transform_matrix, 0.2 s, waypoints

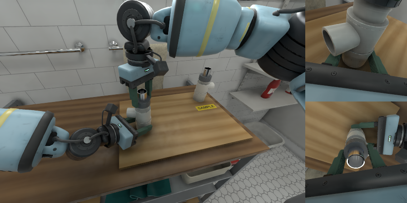R 530 -54 149, 1 2 -100, -60 80 1, 51. L 528 -52 36, 48 -81 -35, -86 -51 -1, 57. Base. Camera 231 -20 371, 77 -18 -61, -23 -97 0
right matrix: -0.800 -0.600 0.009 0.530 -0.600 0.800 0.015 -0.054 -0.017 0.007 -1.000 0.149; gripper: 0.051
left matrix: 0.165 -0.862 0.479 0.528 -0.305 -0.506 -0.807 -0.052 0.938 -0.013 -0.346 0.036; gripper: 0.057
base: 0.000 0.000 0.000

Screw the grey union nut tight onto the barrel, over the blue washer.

right matrix: -0.993 -0.119 0.001 0.529 -0.119 0.993 0.017 -0.054 -0.003 0.017 -1.000 0.149; gripper: 0.041
left matrix: 0.168 -0.859 0.484 0.529 -0.295 -0.512 -0.807 -0.051 0.940 -0.007 -0.340 0.035; gripper: 0.047
